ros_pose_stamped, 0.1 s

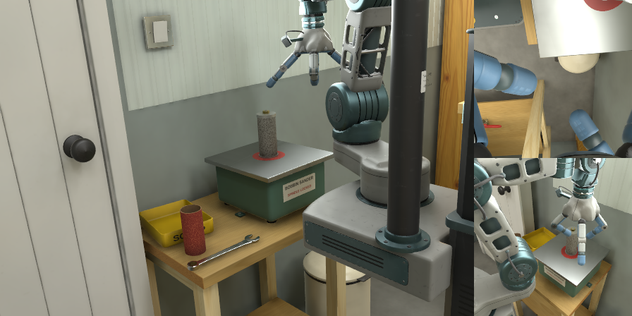R 412 -158 344, 0 0 -100, 64 -77 0, 50, tips 0 -32 131, 124 0 138, 0 37 140, -124 0 138. Camera -452 820 566, 75 -59 -30, -64 -77 -8
pose: {position: {x: 0.4119, y: -0.1579, z: 0.3445}, orientation: {x: 0.940, y: 0.340, z: -0.001, w: 0.000}}
gripper: {position: 0.0497}
thumb: {thumb_x: 0.0000, thumb_y: -0.0317, thumb_z: 0.1307}
index: {index_x: 0.1243, index_y: 0.0000, index_z: 0.1377}
middle: {middle_x: 0.0000, middle_y: 0.0370, middle_z: 0.1396}
ring: {ring_x: -0.1243, ring_y: 0.0000, ring_z: 0.1377}

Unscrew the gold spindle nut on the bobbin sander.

pose: {position: {x: 0.4356, y: -0.1382, z: 0.3404}, orientation: {x: 0.989, y: 0.146, z: -0.001, w: 0.000}}
gripper: {position: 0.0327}
thumb: {thumb_x: 0.0000, thumb_y: -0.0227, thumb_z: 0.1277}
index: {index_x: 0.1243, index_y: 0.0000, index_z: 0.1376}
middle: {middle_x: 0.0000, middle_y: 0.0270, middle_z: 0.1276}
ring: {ring_x: -0.1243, ring_y: 0.0000, ring_z: 0.1376}
